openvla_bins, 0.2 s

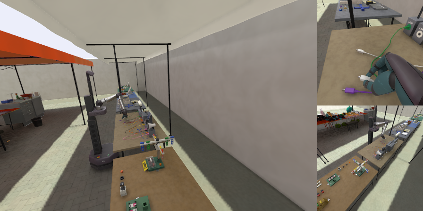R -651 227 2423, -49 78 39, 29 -27 92, 1, tips 16 35 124, 16 57 126, 6 45 63, -10 43 56, -22 42 50. Base. Camera 882, -5 -96 -27

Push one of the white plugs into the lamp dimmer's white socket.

141 119 125 129 130 127 0 128 128 128 128 128 128 128 128 128 128 128 128 128 128 128 128 128 128
